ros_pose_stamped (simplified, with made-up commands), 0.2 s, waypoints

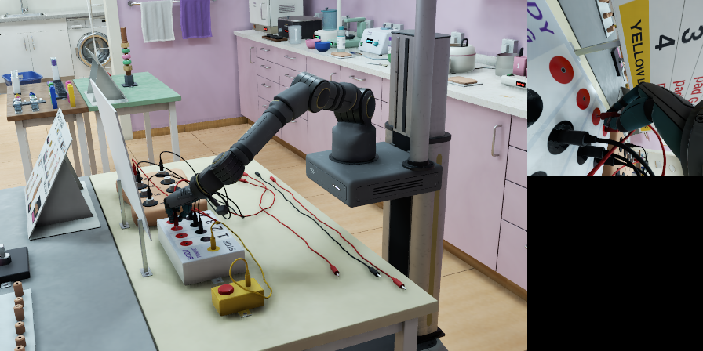R 643 135 848, 4 -54 -84, 98 -16 14, 0, tips 11 29 105, 15 47 107, 5 38 53. Base. Camera 919 1523 1456, -33 -88 -34, -93 36 -4
pose: {position: {x: 0.6433, y: 0.1353, z: 0.8480}, orientation: {x: 0.744, y: 0.607, z: -0.162, w: 0.229}}
gripper: {position: 0.0004}
thumb: {thumb_x: 0.0114, thumb_y: 0.0294, thumb_z: 0.1049}
index: {index_x: 0.0151, index_y: 0.0472, index_z: 0.1067}
middle: {middle_x: 0.0054, middle_y: 0.0375, middle_z: 0.0531}
base: {forward: 0.0000, left: 0.0000, turn_left: 0.000}

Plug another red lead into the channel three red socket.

pose: {position: {x: 0.6431, y: 0.1353, z: 0.8469}, orientation: {x: 0.744, y: 0.607, z: -0.163, w: 0.228}}
gripper: {position: 0.0000}
thumb: {thumb_x: 0.0139, thumb_y: 0.0450, thumb_z: 0.1000}
index: {index_x: 0.0163, index_y: 0.0310, index_z: 0.1005}
middle: {middle_x: 0.0054, middle_y: 0.0374, middle_z: 0.0532}
base: {forward: 0.0000, left: 0.0002, turn_left: 0.000}
